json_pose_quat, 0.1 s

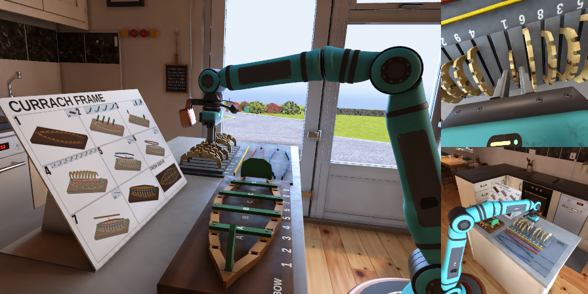R 770 -220 67, 0 0 -100, 5 100 0, 21. Camera 573 828 309, 15 -96 -23, -99 -16 3
{"arm": {"position": [0.770, -0.220, 0.067], "rotation": [0.001, 0.024, 1.000, 0.002], "gripper": 0.021}}

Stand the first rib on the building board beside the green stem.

{"arm": {"position": [0.770, -0.220, 0.066], "gripper": 0.000}}
